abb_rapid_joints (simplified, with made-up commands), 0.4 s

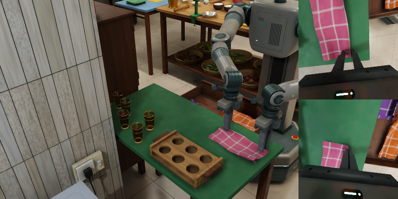R joints 83 -18 -89 34 -99 84 -37, 713 173 764, 5 0 -100, -100 0 -5, 2. L joints 84 43 -91 74 86 -82 -59, 721 370 769, 4 0 -100, -100 0 -4, 27. Torso joints 588. Base. Camera 1695 837 1648, -53 -67 -52, -76 65 -7
T_ROB_R: MoveAbsJ [82.7,-18.1,-89.2,34.2,-99.1,83.8,-37.2], v10, fine, tool0;
T_ROB_R: g_MoveTo 2.0;
T_ROB_L: MoveAbsJ [84.3,43.5,-91.2,74.0,86.0,-81.6,-59.2], v10, fine, tool0;
T_ROB_L: g_MoveTo 26.5;
Set_torso [588.2];
Set_base [0.0,0.0,0.0];

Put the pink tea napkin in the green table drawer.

T_ROB_R: MoveAbsJ [82.6,-18.1,-89.1,34.1,-99.1,83.7,-37.2], v10, fine, tool0;
T_ROB_R: g_MoveTo 0.0;
T_ROB_L: MoveAbsJ [83.8,43.9,-91.2,74.7,85.6,-81.1,-58.9], v20, fine, tool0;
Set_base [-0.1,0.0,0.0];
